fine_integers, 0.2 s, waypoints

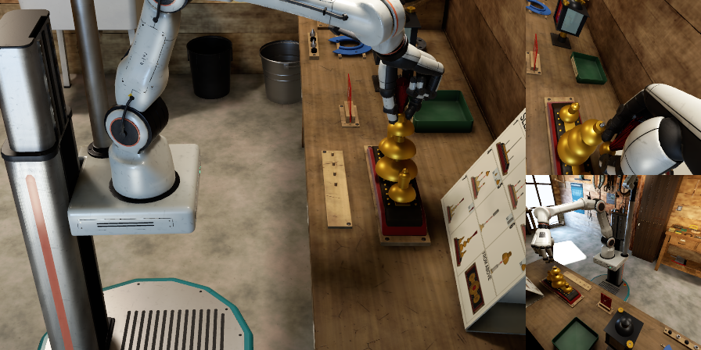R 645 -74 255, 1 -2 -100, 73 69 -1, 17, tips 21 46 176, 34 84 178, 8 85 177, -14 60 80, -31 60 72. Base. Camera 325 -1452 1040, 1 82 -57, 100 -2 -1
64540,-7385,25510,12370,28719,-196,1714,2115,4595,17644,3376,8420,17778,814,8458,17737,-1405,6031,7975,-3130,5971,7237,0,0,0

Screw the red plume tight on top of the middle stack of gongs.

66543,-6098,26918,8021,30399,-62,253,2306,6361,17085,3168,7579,17496,791,7585,17362,-1423,6066,7965,-3078,5969,7225,2,7,0
